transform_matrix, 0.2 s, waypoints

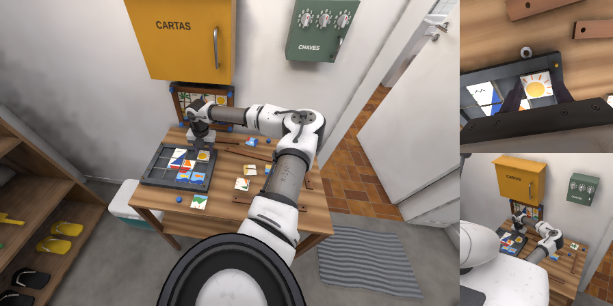R 756 125 42, 0 0 -100, -12 -99 0, 53. Base. Camera 248 1 631, 65 1 -76, 2 -100 0
matrix: 0.992 -0.125 -0.003 0.756 -0.125 -0.992 0.000 0.125 -0.003 0.001 -1.000 0.042; gripper: 0.053
base: 0.000 0.000 0.000

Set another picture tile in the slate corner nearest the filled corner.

matrix: 0.992 -0.125 -0.003 0.756 -0.125 -0.992 0.000 0.125 -0.003 0.000 -1.000 0.039; gripper: 0.043
